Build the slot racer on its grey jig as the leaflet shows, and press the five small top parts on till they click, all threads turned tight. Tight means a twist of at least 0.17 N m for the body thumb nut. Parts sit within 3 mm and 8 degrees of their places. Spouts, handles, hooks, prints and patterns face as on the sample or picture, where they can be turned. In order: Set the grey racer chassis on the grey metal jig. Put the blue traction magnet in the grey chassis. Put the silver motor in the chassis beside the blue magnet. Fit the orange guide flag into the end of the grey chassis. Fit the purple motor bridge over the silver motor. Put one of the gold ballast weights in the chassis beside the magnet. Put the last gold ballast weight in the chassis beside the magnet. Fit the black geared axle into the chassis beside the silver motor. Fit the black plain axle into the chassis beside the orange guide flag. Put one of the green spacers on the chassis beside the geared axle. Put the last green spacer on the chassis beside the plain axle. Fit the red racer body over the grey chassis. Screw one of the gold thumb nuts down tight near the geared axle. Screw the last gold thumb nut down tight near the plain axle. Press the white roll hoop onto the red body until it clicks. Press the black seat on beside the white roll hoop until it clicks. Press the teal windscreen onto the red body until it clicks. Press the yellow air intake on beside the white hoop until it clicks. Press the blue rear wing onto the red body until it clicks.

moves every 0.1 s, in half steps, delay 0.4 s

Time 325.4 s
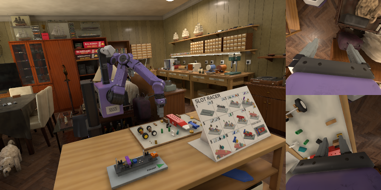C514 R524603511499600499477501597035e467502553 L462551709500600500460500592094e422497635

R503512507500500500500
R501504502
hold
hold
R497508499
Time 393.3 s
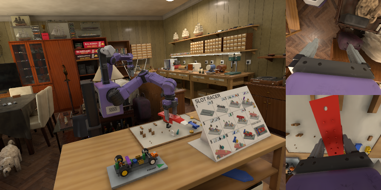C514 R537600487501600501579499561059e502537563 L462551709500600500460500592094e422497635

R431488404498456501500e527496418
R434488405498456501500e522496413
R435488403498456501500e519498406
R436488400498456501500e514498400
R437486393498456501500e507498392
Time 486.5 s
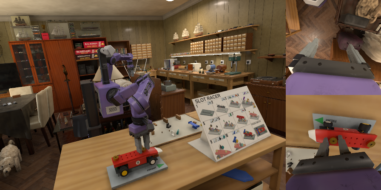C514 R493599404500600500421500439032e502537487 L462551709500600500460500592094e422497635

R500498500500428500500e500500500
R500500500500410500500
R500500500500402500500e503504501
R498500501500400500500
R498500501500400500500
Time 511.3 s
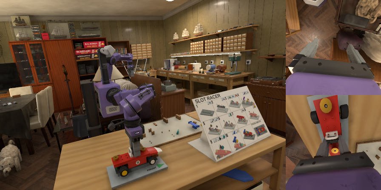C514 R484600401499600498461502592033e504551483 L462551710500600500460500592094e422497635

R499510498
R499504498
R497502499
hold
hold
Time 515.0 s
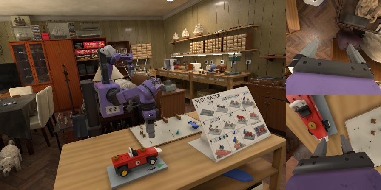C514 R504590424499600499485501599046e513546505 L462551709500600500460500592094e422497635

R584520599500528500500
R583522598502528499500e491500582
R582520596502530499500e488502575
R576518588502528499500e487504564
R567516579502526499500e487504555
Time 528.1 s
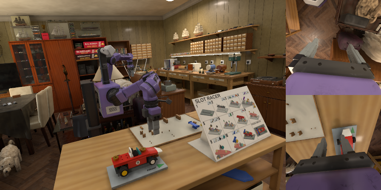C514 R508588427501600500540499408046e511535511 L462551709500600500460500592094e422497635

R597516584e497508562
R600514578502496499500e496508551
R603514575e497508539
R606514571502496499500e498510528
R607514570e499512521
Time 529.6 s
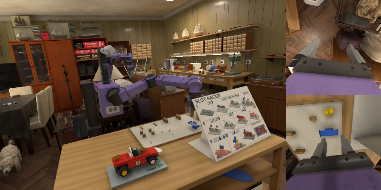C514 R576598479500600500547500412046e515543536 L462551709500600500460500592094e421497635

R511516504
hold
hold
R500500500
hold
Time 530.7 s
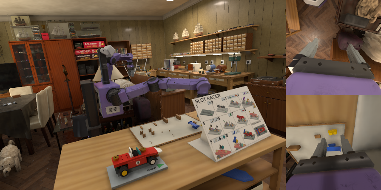C514 R589603486501600500549500413046e517549530 L462551709500600500460500592094e421497635

R503548501e506532504
R500538500e504524505
R500528500e504518503
hold
hold
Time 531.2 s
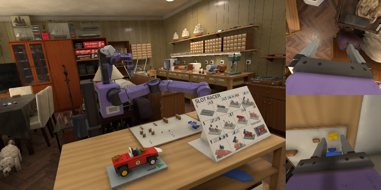C514 R590612487500600500549500413046e518552530 L462551709500600500460500592094e421497635

hold
R499500498500500500476
hold
hold
hold
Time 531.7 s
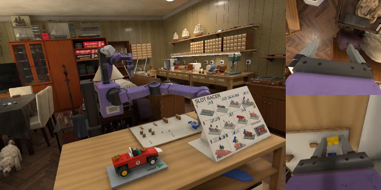C514 R590617487500600500549500413046e519556531 L462551709500600500460500592094e422497635

R498498501
R498490501
R500476500
R500458500
R495446498
R472442487
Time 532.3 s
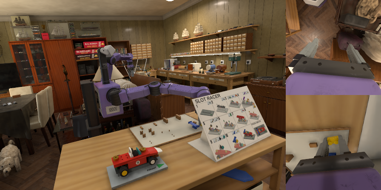C514 R590617487500600500549500413033e519556531 L462551709500600500460500592094e422497635

R442446473e488460535
R414458460500502500500e484464550
R396470451e483470548
R386480444501504502500e483474539
R384482441e486478527
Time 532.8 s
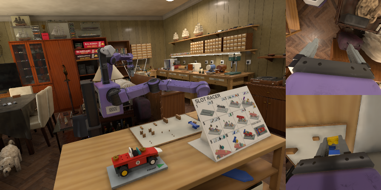C514 R588607486501600500549500413033e518551531 L462551709500600500460500592094e422497635

R384484436e491482513
R387484433499502503500e495484503
R390484429e497486490
R393484425499504503500e500488478
R395484422500504500500e503490465
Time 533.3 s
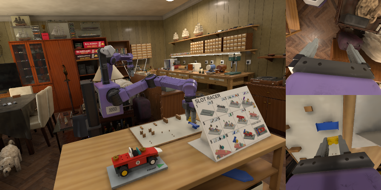C514 R564601474501600500547500412033e514544541 L462551709500600500460500592094e422498635

R398482418500504500500e505490455
R400482417500504500500e505490446
R401484415e503492438
R403484414499504503500e502492430
R406482412498504501500e498492423
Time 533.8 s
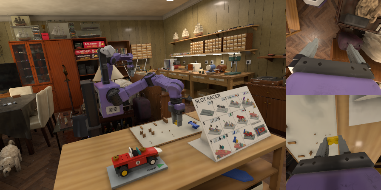C514 R540597458501600500545500411033e513540538 L462551709500600500460500592094e421498635

R406482412498504501500e496494418
R406484412500504500500e489494414
R406484412e483494410
R407484409498504501500e477496407
R407482409e472498405
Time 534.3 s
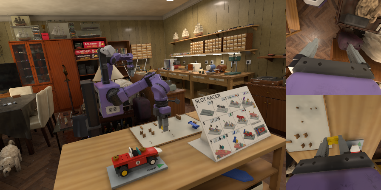C514 R518593438501600500542500409033e514538524 L462551709500600500460500592094e422497635

R405482410498504501500e465500406
R406482412e456498406
R410484415e451500408
R420488423498504501500e451502422
R433492435e454506433
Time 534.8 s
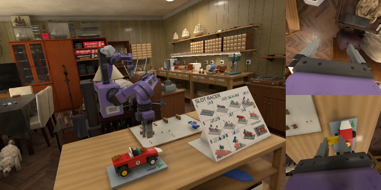C514 R497589418500600500540500408033e509536503 L462551709500600500460500592094e421497635

R450502451e464508449
R462512463e475514461
R475528476e488518475
R486540485e497520484
R495542494e505520491
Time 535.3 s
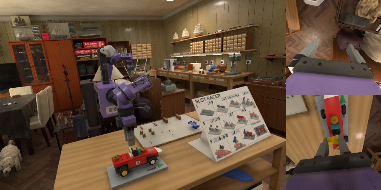C514 R478587401500600501538501407033e499536484 L462551709500600500460500592094e421497635

R499536498
R498522501
hold
hold
hold
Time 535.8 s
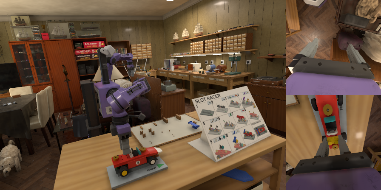C514 R474594397500600500538500407033e495540478 L462551709500600500460500592094e421497635

hold
R503506501
R504512500
R503516501
R500514500
R500514500
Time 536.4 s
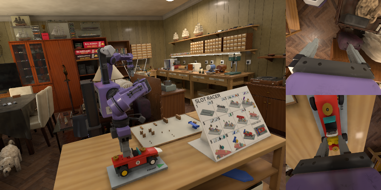C514 R473596397500600500537500407033e496541478 L462551709500600500460500592094e422497635

R500516500
R500520500
R500526500
R500532500
R500538500
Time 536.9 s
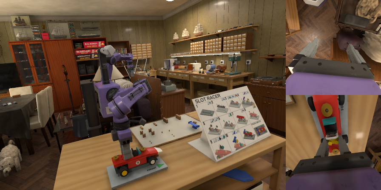C514 R474599397500600500537500407033e497542478 L462551709500600500460500592094e422497635

R500538500
hold
R500530500
R500520500
R500512500
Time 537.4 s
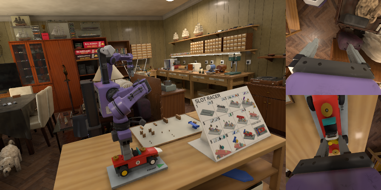C514 R474600397500600498538498407033e497542478 L462551710500600500460500592094e422497635

R500504500
R500502500
hold
hold
R500502500502500499500
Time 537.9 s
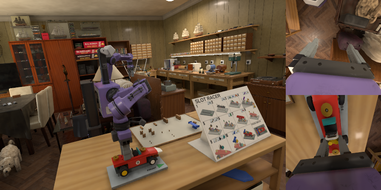C514 R474600397500600499538499407033e497542478 L462551709500600500460500592094e422497635

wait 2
R500496500
R500490500e500502500
hold
R501490502
hold
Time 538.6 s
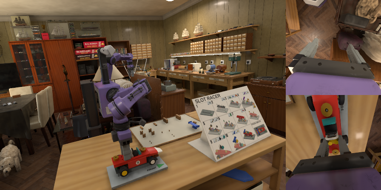C514 R474600397500600500538499407033e496542478 L462551709500600500460500592094e422497635

hold
hold
R500502500
R498508501
hold
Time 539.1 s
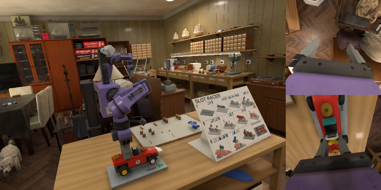C514 R474599397500600500537500407033e497542478 L462551709500600500460500592094e422497635

R499502503500500500510
R501502502500500500506
hold
R500500500
R500496500
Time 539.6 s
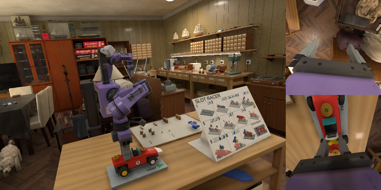C514 R474600397500600500538499407033e497542478 L462551709500600500460500592094e422497635

R498486501
R498472501
R500456500
R501442502
R508430507e492474506
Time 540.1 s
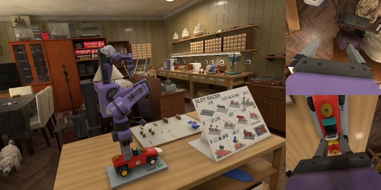C514 R474599397500600500538500407039e497542478 L462551709500600500460500592094e422497635

R519426517500500500540e500472518
R543446539500500500540e522476541
R570474562500500500540e542482564
R589498579502500499512e555492580
R600510587
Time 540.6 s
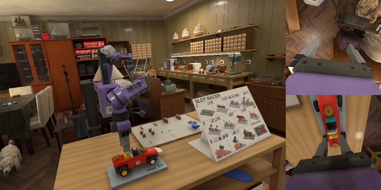C514 R475588397500600500538500407039e495538478 L462551709500600500460500592094e422497635

R602514591
R600514591e543500597
R600512591e536504596
R602512591e529508592
R604514590e521506590
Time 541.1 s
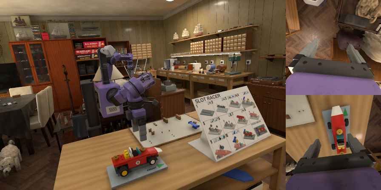C514 R492584412501600500538499407088e504535493 L462551709500600500460500592094e421497635

R602514591e514504584
R601512589e508504581
R601512589e504504576
R601512589e501506571
R599512590e498506565
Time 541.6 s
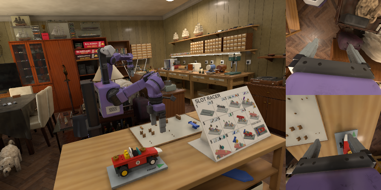C514 R515587432501600500538500407088e512536514 L462551709500600500460500592094e422497635

R599512590e497508557
R601512589e495508549
R601512589e496508542
R601510589e497508535
R594510583e497506526
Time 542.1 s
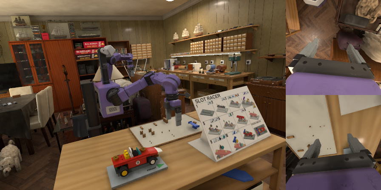C514 R538589452501600500537500407088e513537531 L462551709500600500460500592094e422497635

R585510574e499508516
R567510561e501510511
R551512546500498500500
R539522534
R531528527
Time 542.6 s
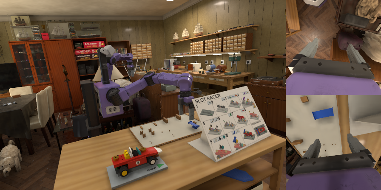C514 R560592472500600500538500407088e513539541 L462551709500600500460500592094e422497635

R522534518
R512532510
R504522503
hold
R500502500
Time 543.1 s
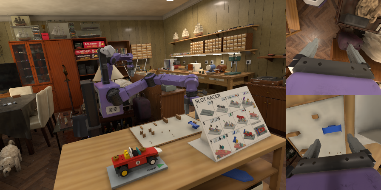C514 R571596481500600500538500408088e513542542 L462551709500600500460500592094e421497635

hold
hold
R503510501
R504520503
R506536504e506524504
R508544503e508530503
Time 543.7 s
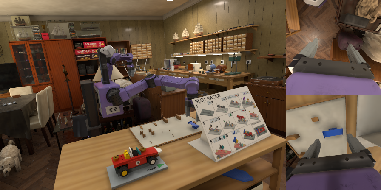C514 R572600482500600500538500408088e514544543 L462551709500600500460500592094e421497635

R505548502
R503542501
R500534500
R500524500
R500514500
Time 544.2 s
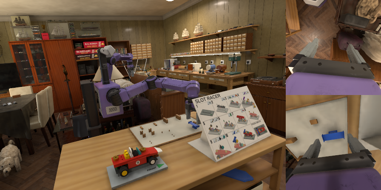C514 R573607483500600500538500408088e515547543 L462551709500600500460500592094e421497635

hold
hold
R498498501500500500476
hold
hold
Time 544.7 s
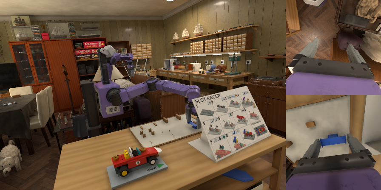C514 R573613483500600500538500408088e515550543 L462551709500600500460500592094e421498635

R500500500
R500498500
R500490500
R499478498
R496460497e497484499
R488450490
R463454469
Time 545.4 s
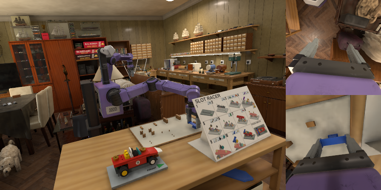C514 R573613483500600500538500408075e515550543 L462551709500600500460500592094e421498635

R436464446e494478496
R414474428e496482491
R405476419e499486485
R402478417e500486478
R402478417e503486470
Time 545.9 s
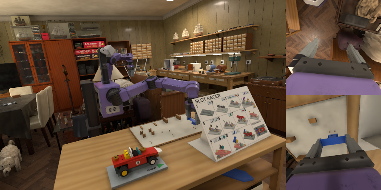C514 R571605481500600500538500408075e515546543 L462551709500600500460500592094e422497635

R403478418e502486463
R403478418e503488456
R402478417500502500500e502490450
R402478417e502490444
R402478417e501490437
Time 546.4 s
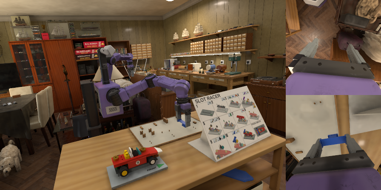C514 R550599463501600500538500408075e514543539 L462551709500600500460500592094e422497635

R400478417e498490432
R402478417e495492427
R403478418e490492425
R403480418e486492420
R403480418e479492417
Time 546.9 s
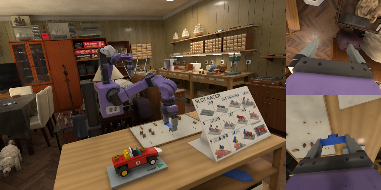C514 R528594445501600501538500407075e514540527 L462551709500600500460500592094e421497635

R402478417e474492415
R402478417e468494411
R402478417e461496410
R403480418e455498411
R410480424e451498417
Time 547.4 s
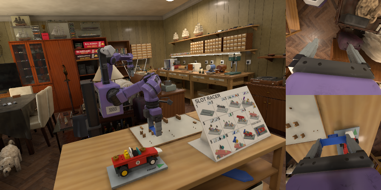C514 R506589426501600501538500407075e512537509 L462551709500600500460500592094e421497635

R418482431e451500426
R433488444e457504439
R445494456
R457502463
R464512466
